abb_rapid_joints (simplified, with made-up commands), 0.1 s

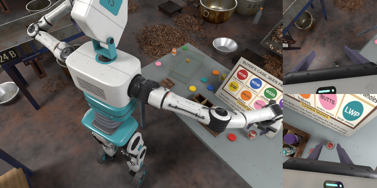R joints 64 89 -80 50 -72 67 -39, 345 -757 85, 22 -1 -98, -6 -100 0, 60. L joints 114 86 -81 122 -87 110 -115, 365 424 321, 26 15 -95, 50 -87 0, 128. Torso joints 404. Base. Camera -435 -537 1109, 51 35 -78, 53 -84 -3
T_ROB_R: MoveAbsJ [63.6,88.7,-79.8,49.9,-71.6,67.3,-38.9], v10, fine, tool0;
T_ROB_R: g_MoveTo 59.8;
T_ROB_L: MoveAbsJ [114.2,85.5,-81.2,122.3,-86.8,109.9,-115.3], v10, fine, tool0;
T_ROB_L: g_MoveTo 128.0;
Set_torso [404.0];
Set_base [0.0,0.0,0.0];

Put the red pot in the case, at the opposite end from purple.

T_ROB_R: MoveAbsJ [62.7,88.1,-80.4,49.1,-70.4,66.1,-39.7], v40, fine, tool0;
T_ROB_L: MoveAbsJ [114.2,85.5,-81.2,122.3,-86.7,109.9,-115.3], v10, fine, tool0;
